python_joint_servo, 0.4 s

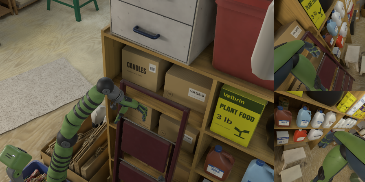R joints -22 25 5 29 -33 95 8, 612 -235 1503, 0 0 -100, 100 0 0, 118, tips 15 -28 141, 23 110 144, 6 110 144. L joints -57 19 -48 29 -11 104 2, 481 236 1579, 0 0 -100, -100 0 0, 118, tips 15 27 141, 23 -110 144, 6 -110 144. Torso joints 475. Camera 284 -763 2702, 16 72 -67, 98 -20 2
right.servo_j([-0.389, 0.441, 0.093, 0.514, -0.581, 1.659, 0.132])
right.gripper.move(0.118)
right.move_thumb(0.015, -0.028, 0.141)
right.move_index(0.023, 0.110, 0.144)
right.move_middle(0.006, 0.110, 0.144)
left.servo_j([-0.988, 0.332, -0.832, 0.503, -0.195, 1.822, 0.035])
left.gripper.move(0.118)
left.move_thumb(0.015, 0.027, 0.141)
left.move_index(0.023, -0.110, 0.144)
left.move_middle(0.006, -0.110, 0.144)
torso.move(0.475)

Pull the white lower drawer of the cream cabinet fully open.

right.servo_j([-0.388, 0.440, 0.092, 0.512, -0.581, 1.661, 0.130])
left.servo_j([-0.974, 0.340, -0.825, 0.487, -0.188, 1.830, 0.031])
torso.move(0.519)
